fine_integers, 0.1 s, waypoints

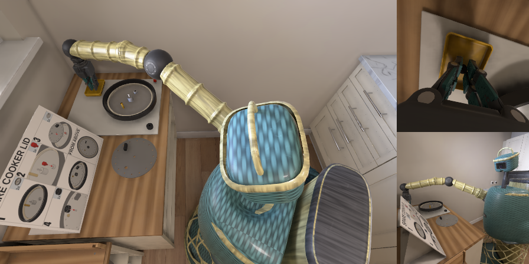R 1027 -266 845, -1 0 -100, -87 -49 1, 13. Base. Camera 117 228 1672, 24 -49 -84, -89 -46 1
102684,-26626,84460,27015,-15899,-33,1319,0,0,0

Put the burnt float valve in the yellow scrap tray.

102725,-26683,85437,27082,-15904,-40,3036,63,2,-2
